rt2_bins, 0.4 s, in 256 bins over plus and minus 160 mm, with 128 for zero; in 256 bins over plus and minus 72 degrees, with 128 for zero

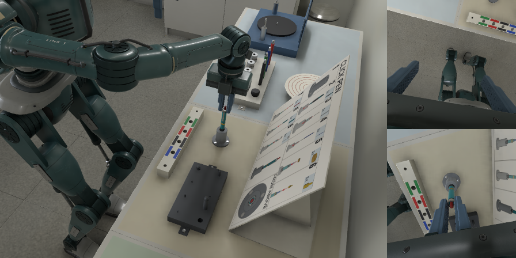R 536 46 140, -1 -1 -100, 100 -1 -1, 12. L 305 178 337, 0 0 -100, 0 -100 0, 110. Base. Camera 696 -703 803, -22 67 -70, 94 35 4

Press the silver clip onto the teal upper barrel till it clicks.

0 128 128 120 128 128 128 255 128 128 128 128 128 128 0 128 128 128
